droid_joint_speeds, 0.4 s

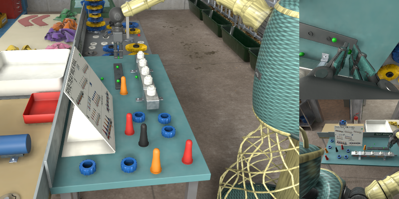R joints 121 56 36 80 -67 -67 4, 799 -587 73, 0 0 -100, 13 -99 0, 12. Torso joints 619. Base. Camera 638 1053 717, -1 -87 -50, -100 1 2

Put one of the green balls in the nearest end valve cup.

[0.53, 0.39, -0.15, 0.60, -0.28, -0.24, 0.28, 0.93, 0.001, 0.000, 0.000, 0.000]
